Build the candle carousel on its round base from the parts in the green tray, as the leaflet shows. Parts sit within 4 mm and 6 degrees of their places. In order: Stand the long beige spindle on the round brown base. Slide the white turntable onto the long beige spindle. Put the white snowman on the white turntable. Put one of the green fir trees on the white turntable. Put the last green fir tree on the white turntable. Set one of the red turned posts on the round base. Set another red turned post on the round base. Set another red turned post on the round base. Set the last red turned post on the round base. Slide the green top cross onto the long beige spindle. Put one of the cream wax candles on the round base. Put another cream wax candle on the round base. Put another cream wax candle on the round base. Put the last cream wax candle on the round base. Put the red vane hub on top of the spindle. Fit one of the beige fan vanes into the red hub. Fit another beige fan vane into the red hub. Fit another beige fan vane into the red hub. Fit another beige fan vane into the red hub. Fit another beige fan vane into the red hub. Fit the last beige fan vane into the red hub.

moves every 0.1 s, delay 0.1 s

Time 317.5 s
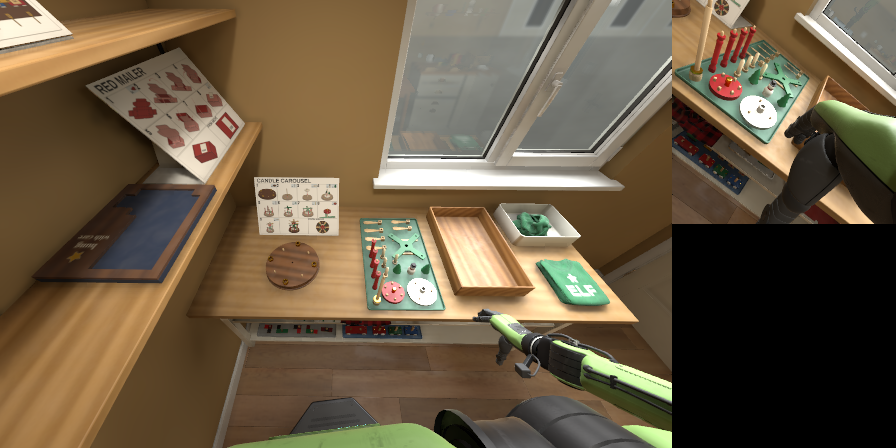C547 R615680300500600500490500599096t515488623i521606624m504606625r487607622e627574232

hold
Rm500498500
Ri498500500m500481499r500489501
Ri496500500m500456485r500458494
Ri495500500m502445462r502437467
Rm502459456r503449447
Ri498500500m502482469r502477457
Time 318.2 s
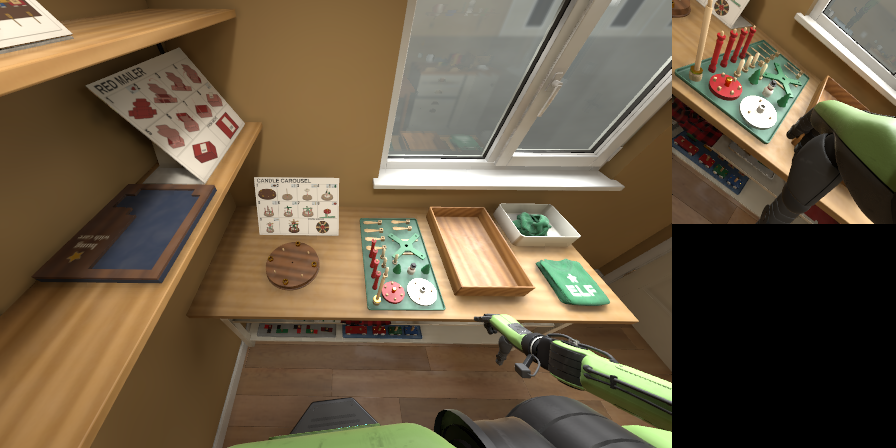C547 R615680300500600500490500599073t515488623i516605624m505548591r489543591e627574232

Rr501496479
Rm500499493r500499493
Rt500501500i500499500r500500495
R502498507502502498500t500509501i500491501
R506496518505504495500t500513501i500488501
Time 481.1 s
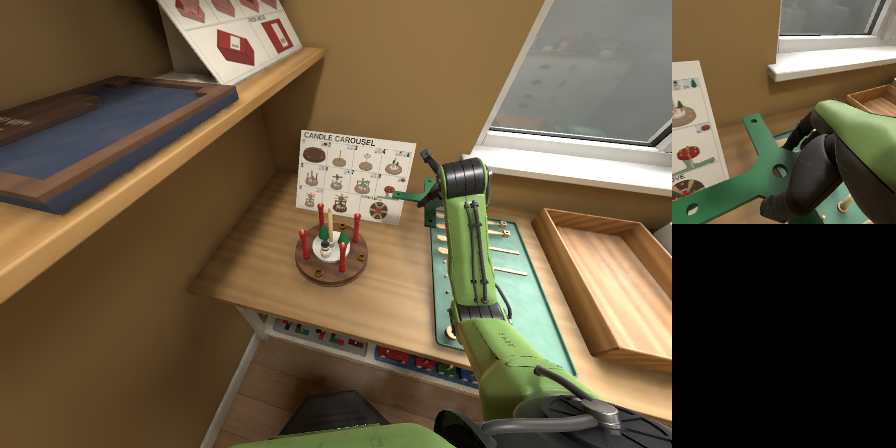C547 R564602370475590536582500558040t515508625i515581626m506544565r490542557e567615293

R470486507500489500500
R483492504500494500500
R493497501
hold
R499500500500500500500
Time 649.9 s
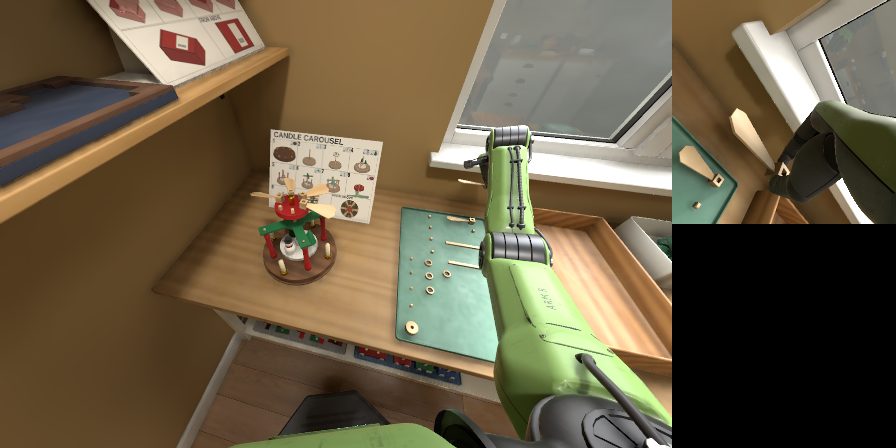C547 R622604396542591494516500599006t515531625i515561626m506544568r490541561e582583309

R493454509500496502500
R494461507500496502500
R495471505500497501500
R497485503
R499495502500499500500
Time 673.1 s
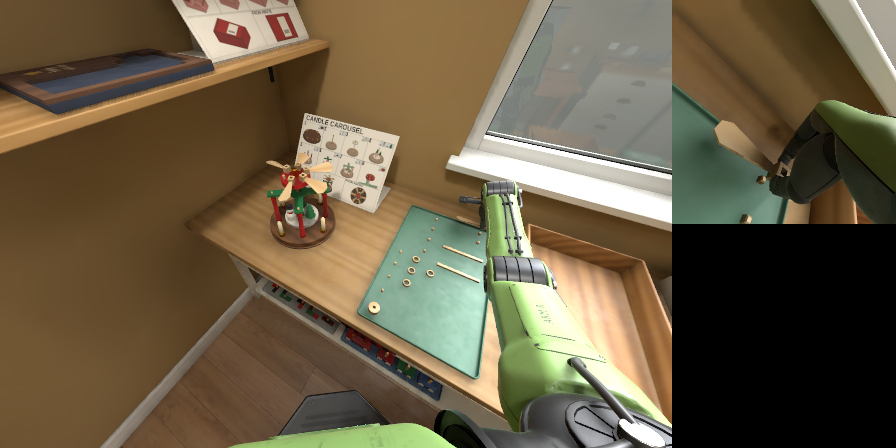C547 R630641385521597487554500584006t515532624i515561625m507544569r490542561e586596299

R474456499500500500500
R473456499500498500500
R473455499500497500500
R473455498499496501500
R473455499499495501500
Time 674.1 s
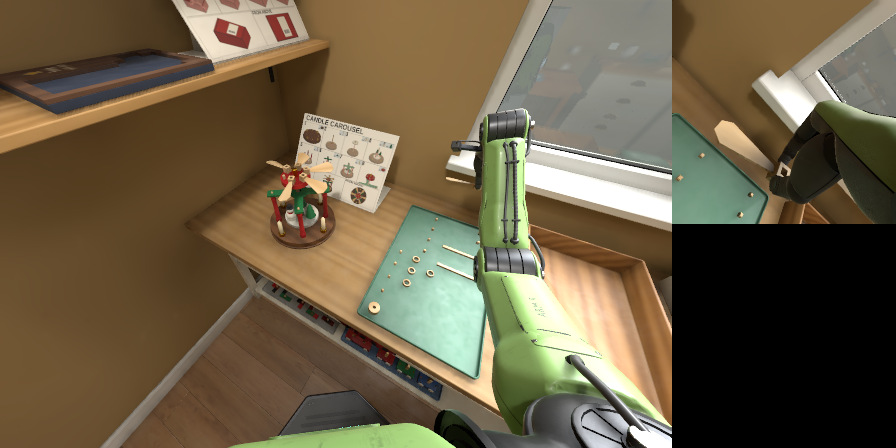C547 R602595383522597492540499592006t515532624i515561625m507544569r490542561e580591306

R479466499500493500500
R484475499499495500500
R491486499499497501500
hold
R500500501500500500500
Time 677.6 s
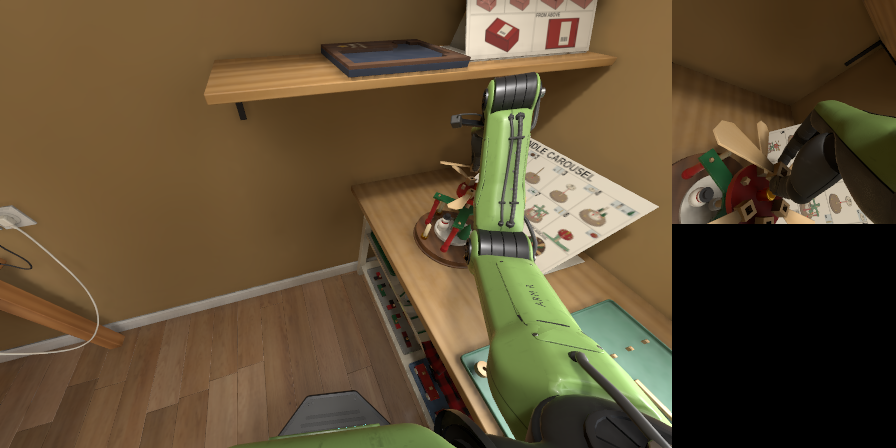C548 R596584382523597493532500595006t515532624i515561625m507544569r490542561e577587309

B479500502
R500498497
hold
hold
hold
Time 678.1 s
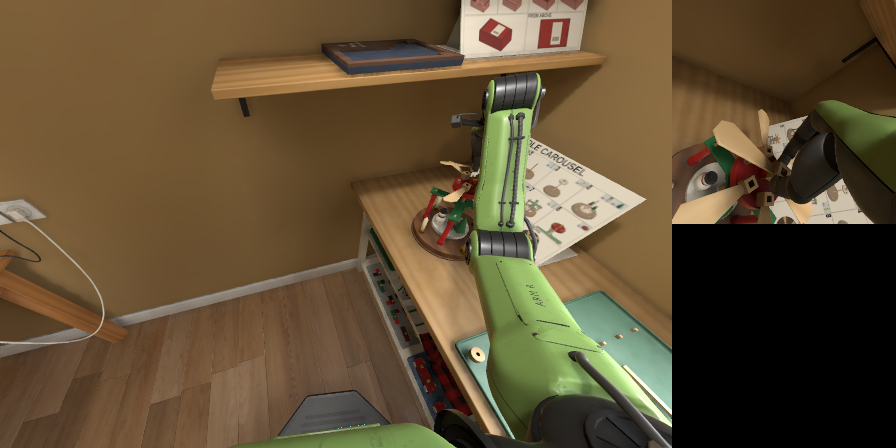C548 R596584382523597493532499595006t515532624i515561625m507544569r490542561e577587309

hold
hold
hold
hold
hold
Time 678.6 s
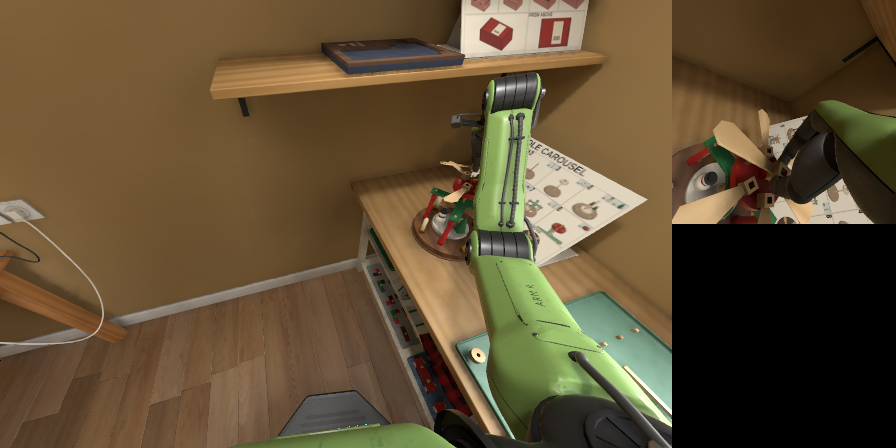C547 R596584382523597493532499595006t515532624i515561625m507544569r490542561e577587310

hold
R499505506501501501500
R498512515501501503500
R498520518501502503500
R498524516502502503500
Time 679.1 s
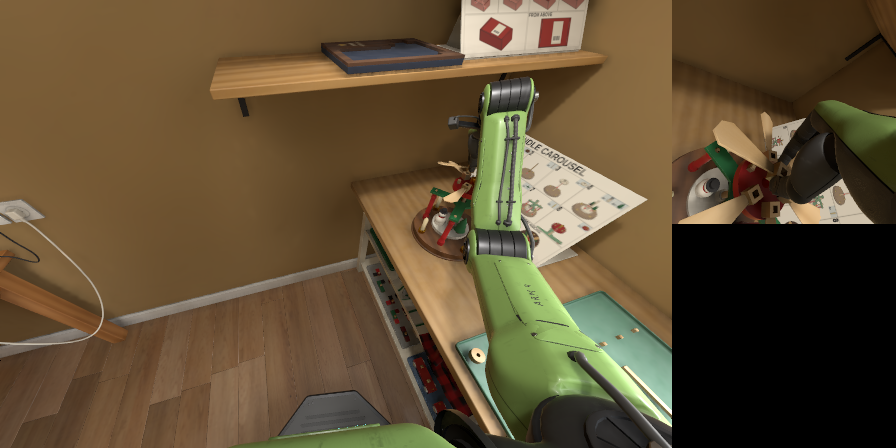C547 R595588387519598494534499594006t515532624i515561625m507544569r490542561e575587310

R498523510
R499518504501501500500
R500511501
hold
R500500500500500500500
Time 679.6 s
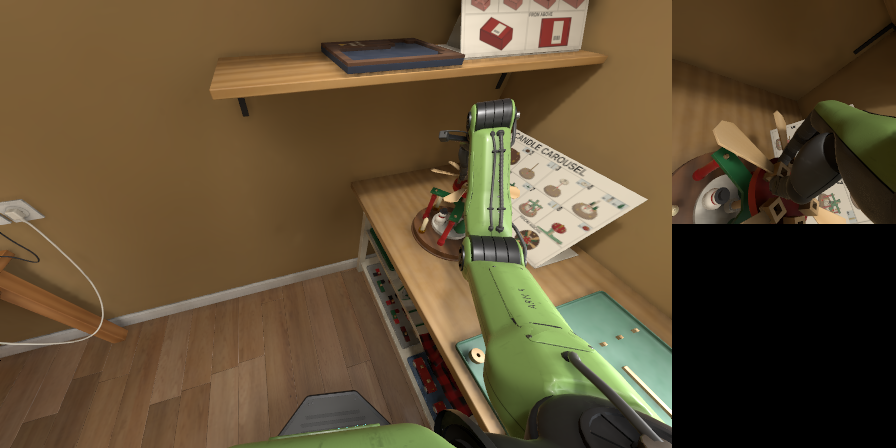C547 R595596390518598495535498593006t515532624i515561625m507544569r490542561e575590309

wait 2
R499500500
R499501501
R499504501
R500507500
hold
R500501500
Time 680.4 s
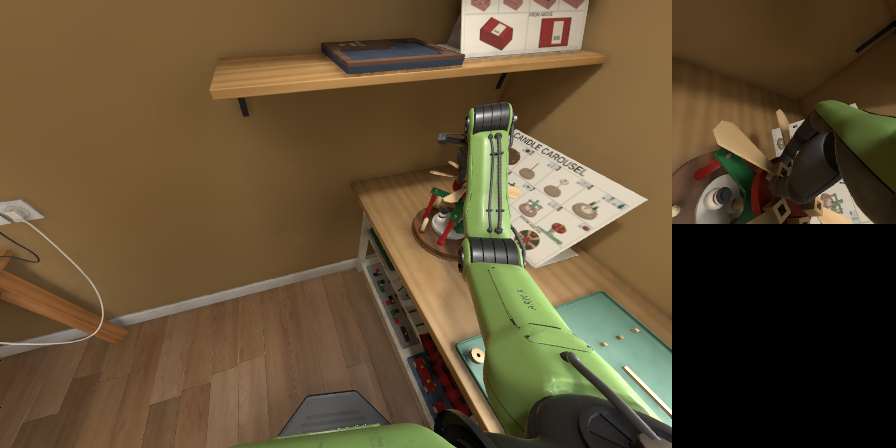C547 R595598390518598495535499593006t515532624i515561625m507544569r490542561e575591309

hold
hold
R499503500
R499506500
hold
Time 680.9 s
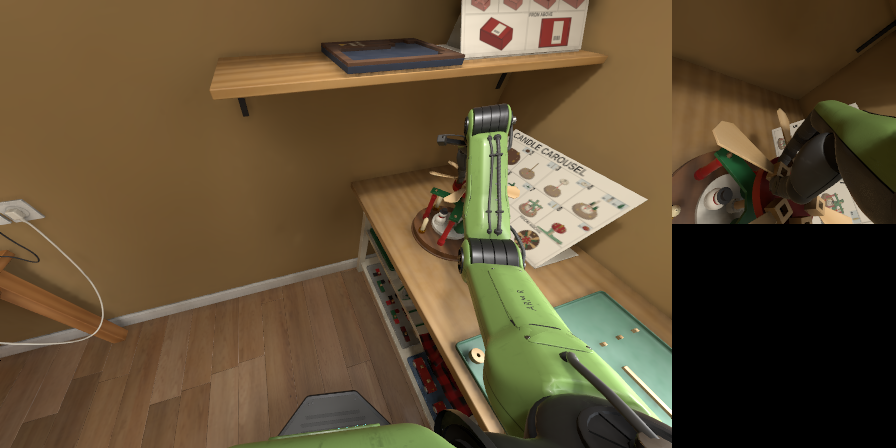C547 R595600390518598495535498593006t515532624i515561625m507544569r490542561e575592308

R500502500
hold
hold
Rt501503499i501497499
Rt500501500i500499500
Rt500499500i500501500
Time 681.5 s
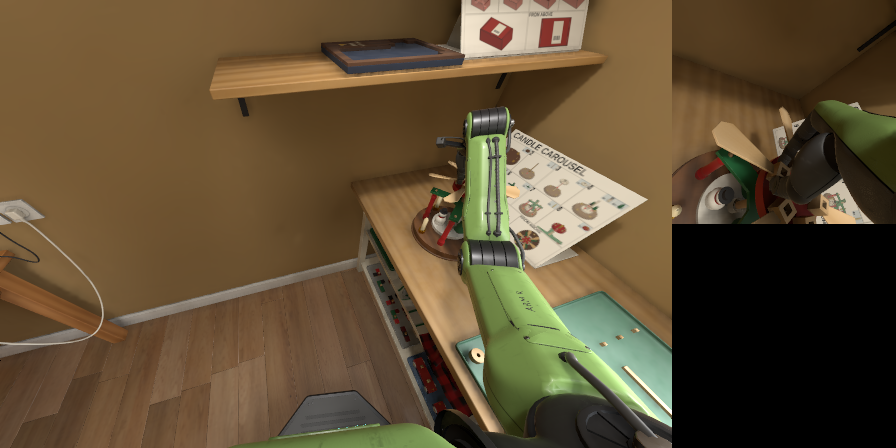C547 R595600390518598495536498593006t515531624i516561626m507544569r490542561e575592308

Rt500498500i500502500
Rt500497500i500503500
Rt500497500i499504500
Rm500500502r500499502
Rm500499503r500499503
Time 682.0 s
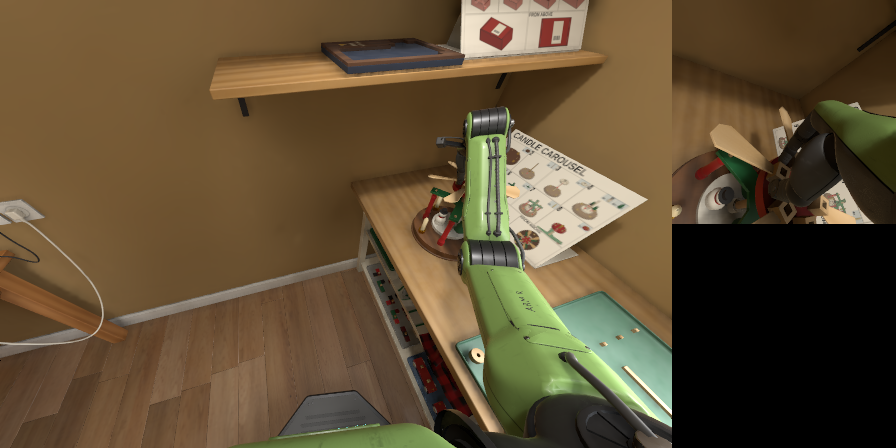C547 R595600390518598495536498593012t515528624i515565626m507544569r490541561e575592308

R499498499i500501500m500499503r500499504
R497491498499499500500m500500502
R494485495t500505500i500495500m499500503r501500502
R489488491500498500500i500494500
R484495487t500505500i500494500r500500501
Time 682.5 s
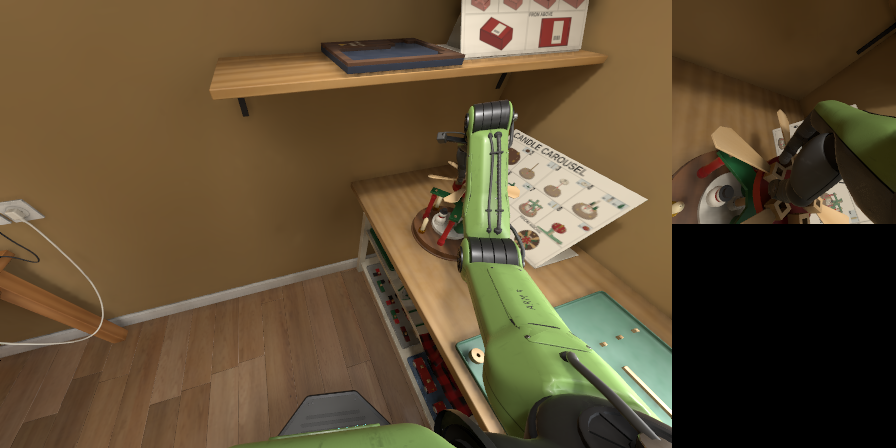C547 R592596388518598495534499594007t515531624i515563626m506543574r490540566e574592309

R482499485500498500500t500505500i500496500
R483502485t501504499i501495499m500500499r500500499
R485509488500499500500t500502500i500498500m500501500r500499500
R489517490r500500501
R496520488499502500500m500500501r500500501
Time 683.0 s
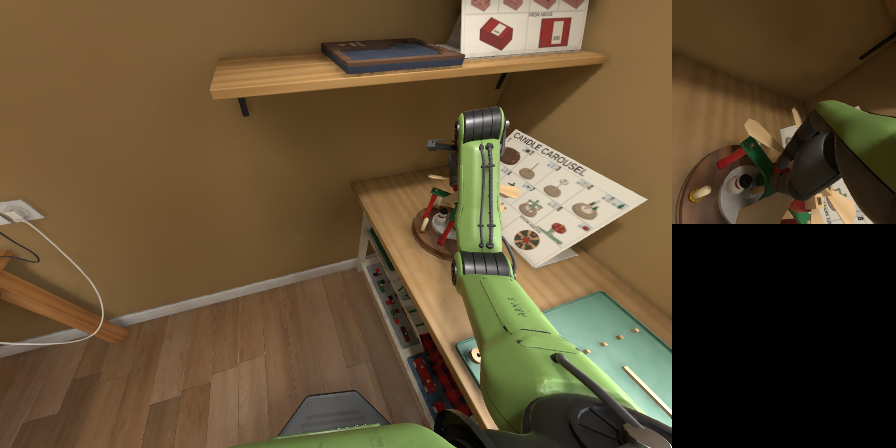C547 R584599381519598496532498595001t515535624i516558626m506544574r490540566e572599305

R504517484499505500500
R512510479500509500500
R517503475500512500500
R521501477500513500500
R522501481500513500500
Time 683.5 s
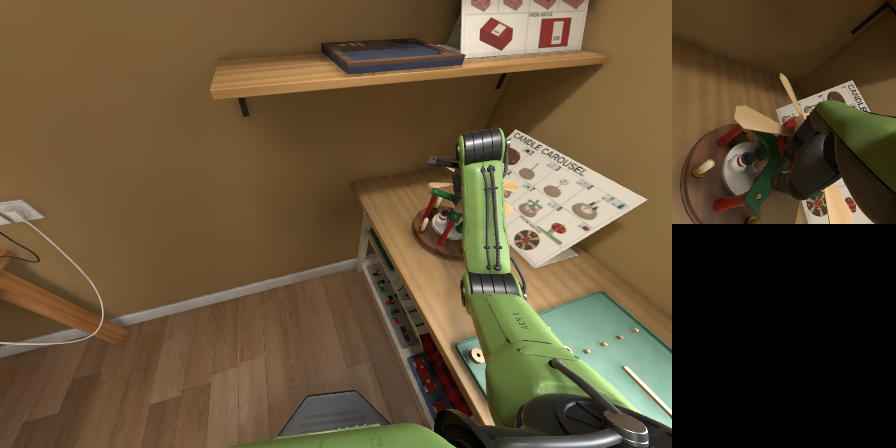C547 R591604370518598493547498588001t515535624i516558626m506543575r490540566e579605297

R521500486499511500500
R518500490499509500500
R515500494500507500500
R513500496500506500500
R511500497500505500500
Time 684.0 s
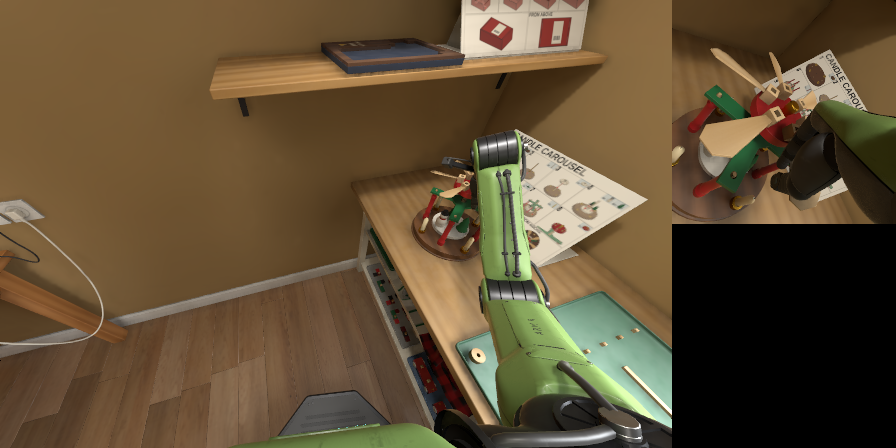C547 R599604365516598490560499580001t515535624i516558626m506543575r490540566e585603294

R509499498500504500500
R503497499500501500500
R498494500500499500500
hold
hold
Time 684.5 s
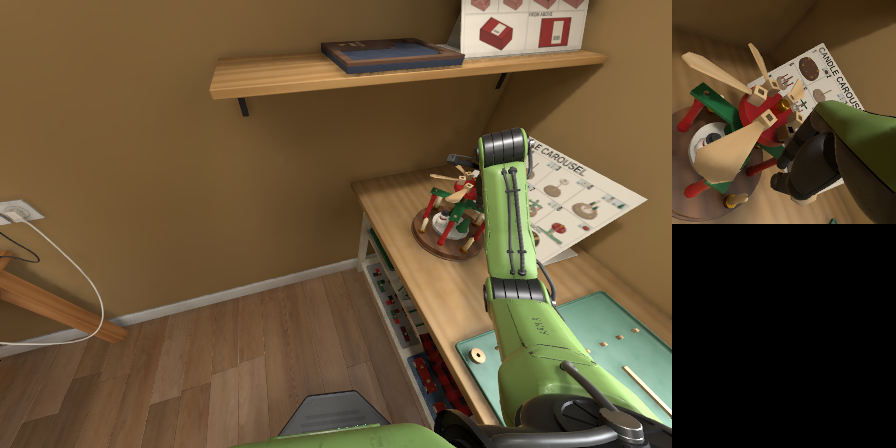C547 R601602365516598489562499578001t515535624i516558626m506543575r490540566e586602295

hold
hold
R492496507501498501500
R484493515502495503500
R476491522503494505500
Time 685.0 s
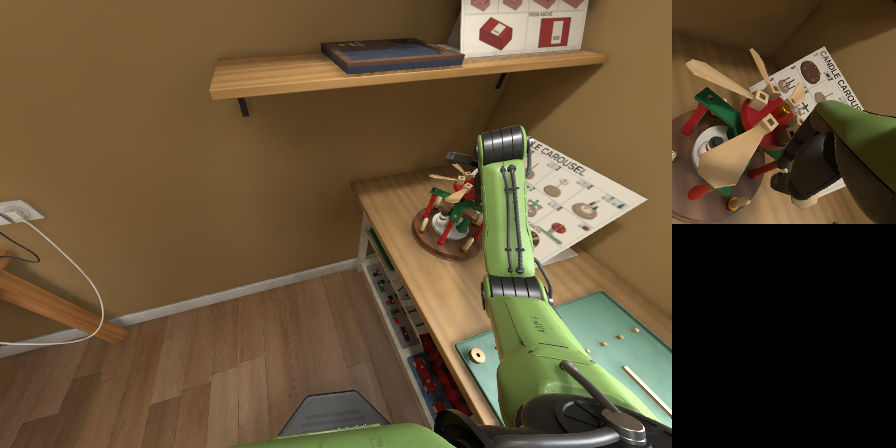C547 R598601368514599491560499580001t515535624i516558626m506543575r490540566e583601297

R472490524503493505500
R469490524502492505500
R468490523502491505500
R467489522502491505500
R466488521502491504500
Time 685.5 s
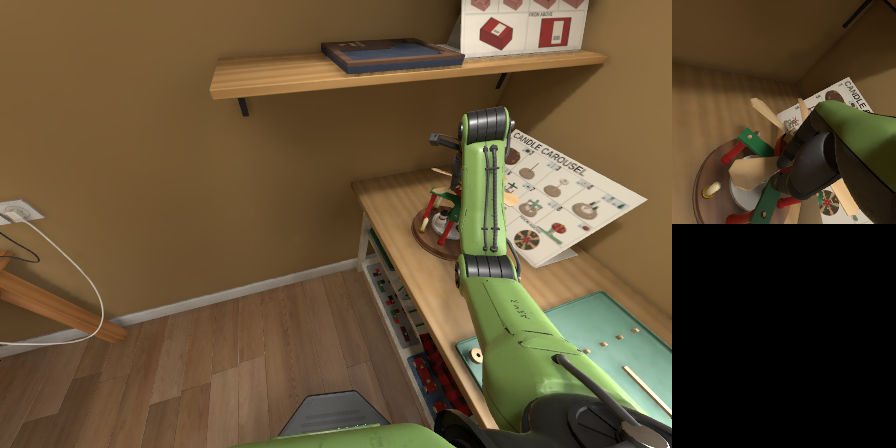C547 R582596380506600496547501588001t515535624i516558626m506543575r490540566e572597307

R467488520502491504500
R468487518502492504500
R473489514502493503500
R479491510502495502500
R489495505501497501500
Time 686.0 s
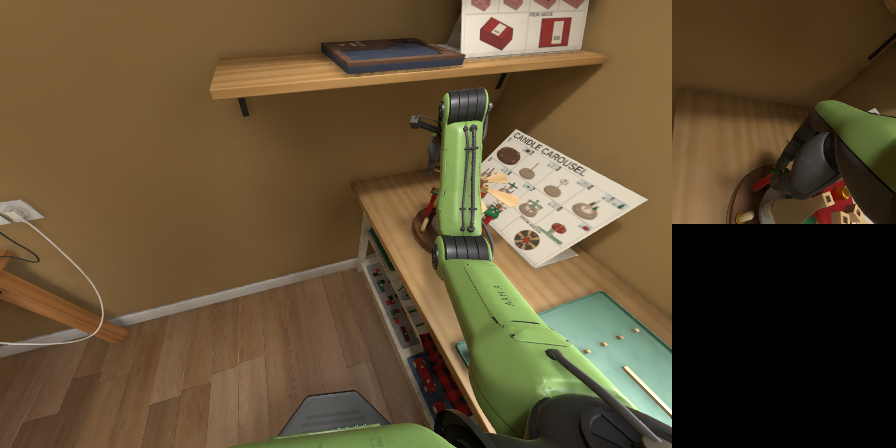C547 R567590388500600499535500594001t515535624i516558626m506543575r490540566e562592312

R496498502
hold
hold
R509500504500499498500
R518500509499497495500t500497500i500504500
R523500512499493492500t500492500i499508500
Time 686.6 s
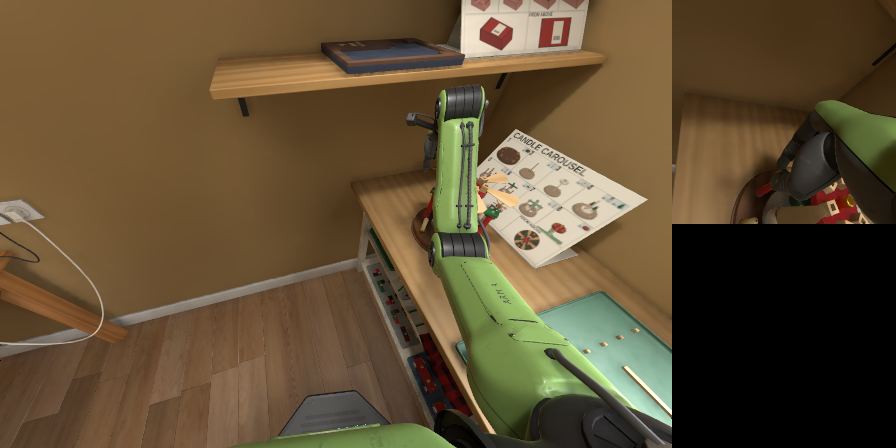C547 R569590390502600499533500594001t515535624i516558626m506543575r490540566e563590313

R523500512498489490500
R522500512498487488500
R523500512498487488500
R527500514498491490500
R532500517498495493500
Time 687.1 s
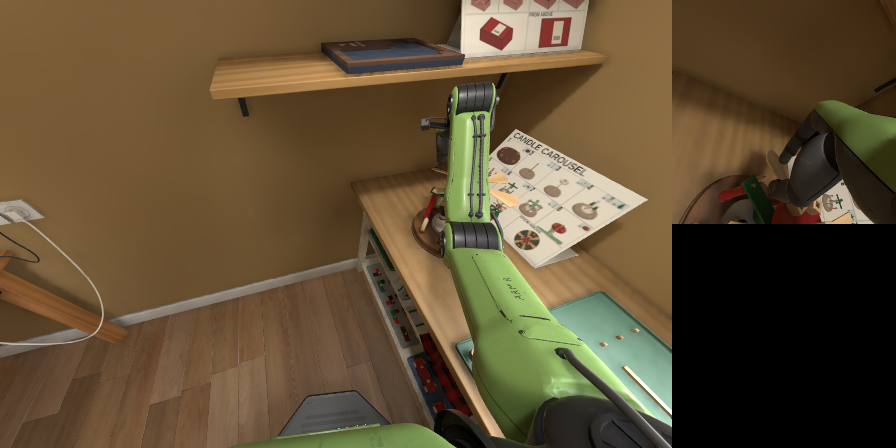C547 R581590397522598498514499599012t515527624i515565626m506544575r490540566e567584315

R537502518499499497500
R537506518500502499500
R524517512
R510527505501502500500
R499531500501502500500
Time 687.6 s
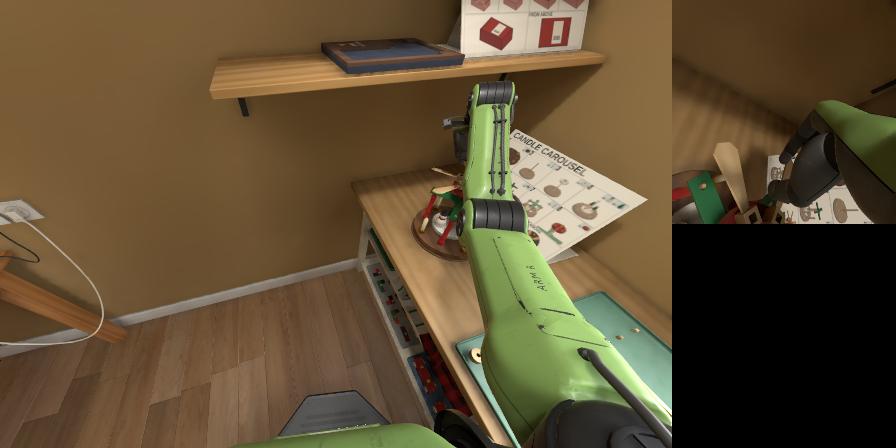C547 R597595405526597496513501599012t515527624i515565626m506544575r490540566e570576316

R494527498
R488516495
R485505492
R486500492
R489500492500499500500
